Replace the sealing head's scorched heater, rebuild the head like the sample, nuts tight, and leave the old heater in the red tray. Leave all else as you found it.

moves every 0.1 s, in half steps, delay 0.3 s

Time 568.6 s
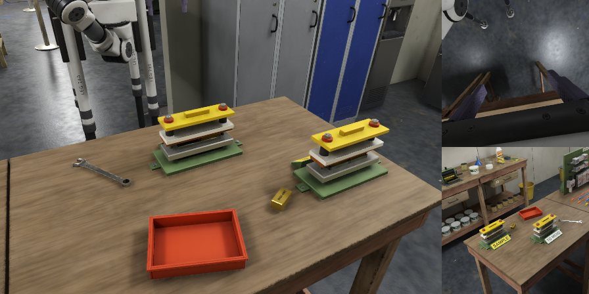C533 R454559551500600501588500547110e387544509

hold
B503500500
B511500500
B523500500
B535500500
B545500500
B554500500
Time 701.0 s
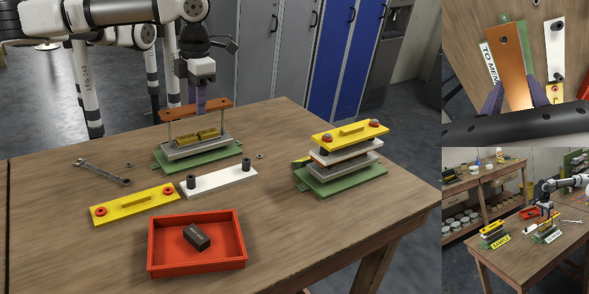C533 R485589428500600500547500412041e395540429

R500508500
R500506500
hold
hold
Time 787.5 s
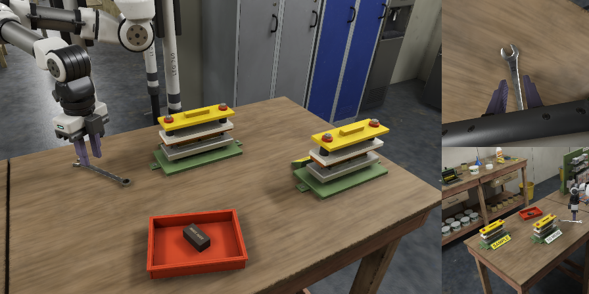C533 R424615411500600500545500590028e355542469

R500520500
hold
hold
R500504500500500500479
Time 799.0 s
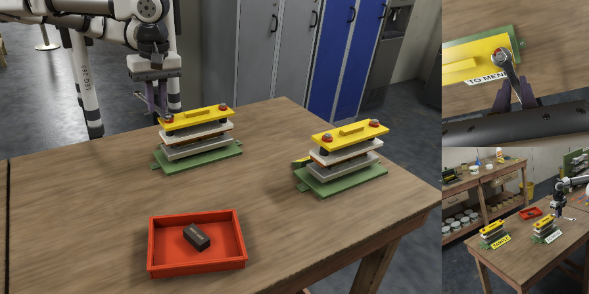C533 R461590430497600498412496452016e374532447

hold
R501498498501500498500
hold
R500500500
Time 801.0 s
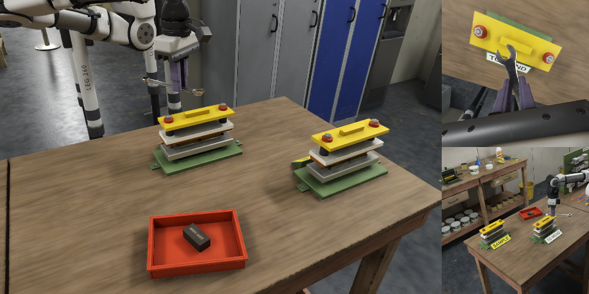C533 R477581439500600500456500410014e387532437

R500518500
R500506500
hold
hold
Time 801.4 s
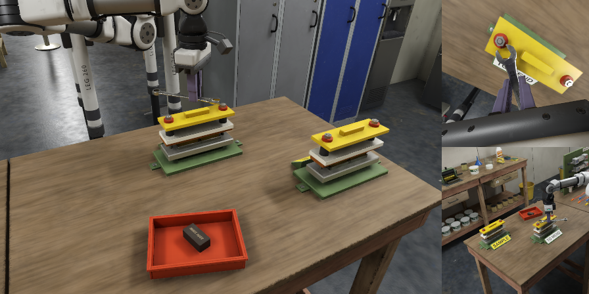C533 R484588440500600501469501405014e394535432

R503504499500498500500
R507506497
R507504497500498500500
R504502498
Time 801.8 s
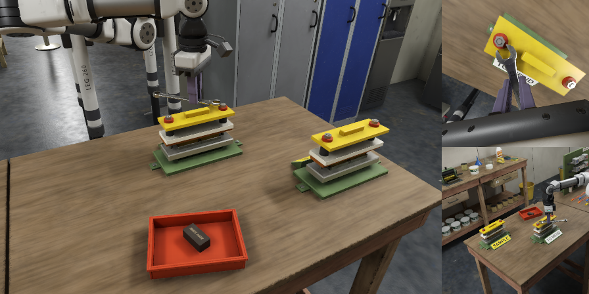C533 R484589440500600500469501405014e394535431

R503500499
R504500500
R507500500
R510500499
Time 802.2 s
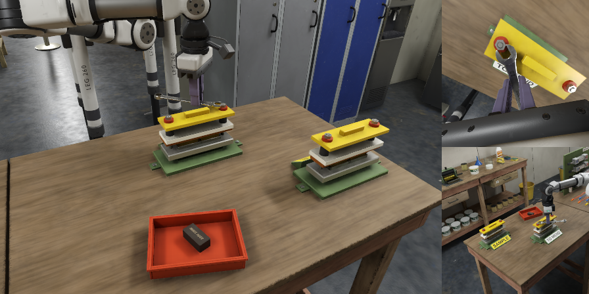C533 R485590440500600500470500405014e395536431

R514498499
R514498499
R509500501
hold
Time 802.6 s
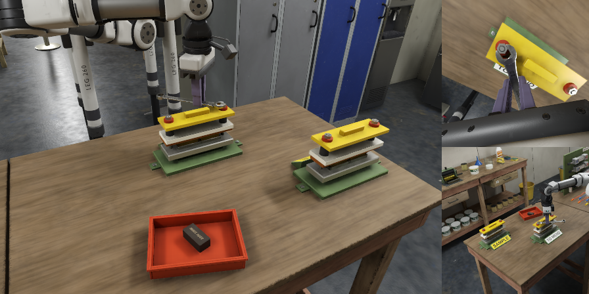C533 R486590440500600501470501405014e396536430

hold
R502498501500502500500
R502498504500510500500
R504500509500520500500
R505500510498524499500
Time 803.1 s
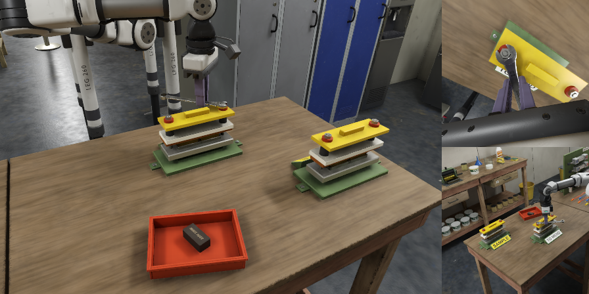C533 R488590440500600500470500405014e398535429

R506500513500528500500e504492500
R506500513500530500500
R506500513500530500500
R509500512501528498500
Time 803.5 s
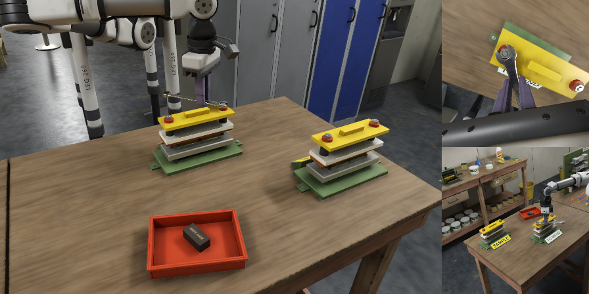C533 R488590441500600500458500409014e399533430

R509500512501530498500e508496498
R509500512501530498500e511508493
R510500511501530498500e511516490
R512500512501530498500e514508492
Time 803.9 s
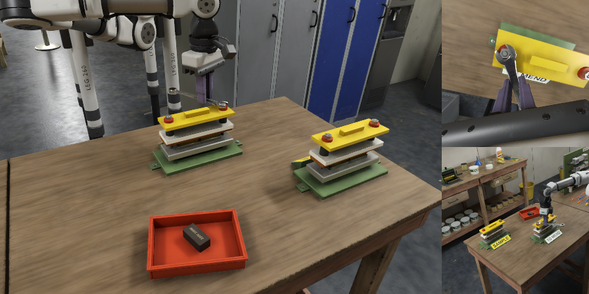C533 R490590444500600500442500419014e400531430

R512500512501530498500
R513500510501530498500
R513500510501530498500
R514498508501530498500e513492498
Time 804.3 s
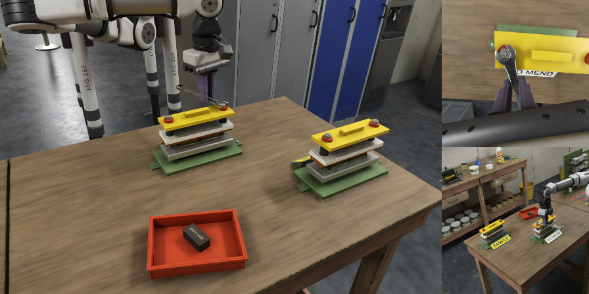C533 R491590446500600499428500431014e402533429

R514498508501532498500e516506493
R514498508501532498500e516516489
R515500507501530498500e515512491
R515500507501530498500
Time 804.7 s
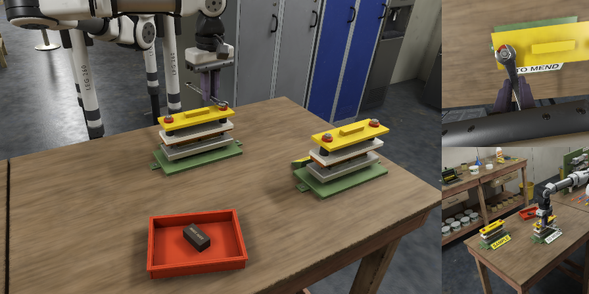C533 R493590447500600500416500445014e404530429

R516500508501532498500
R517498506501532498500e514496497
R516498505501532498500e514510492
R517498503501532498500e514520488
